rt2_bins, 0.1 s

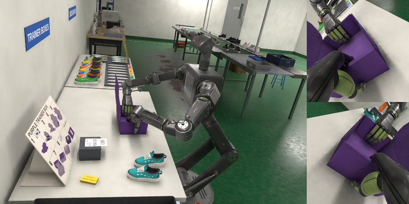R 461 -130 19, 1 12 -99, -7 99 12, 6, tips 16 38 123, 21 58 125, 4 59 125, -12 60 121, -28 60 109. L 439 110 27, 0 -9 -100, -7 99 -9, 25, tips 16 -30 123, 21 -69 125, 4 -70 124, -13 -73 121, -27 -69 109. Base. Camera 637 1528 839, -19 -90 -39, -98 15 12

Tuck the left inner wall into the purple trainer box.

0 128 128 128 128 128 128 255 128 128 128 128 128 128 128 128 128 128 128 128 128 128 128 128 130 127 129 128 128 232 128 127 128 127 130 128 128 129 128 128 129 128 128 128 128 128 128 128
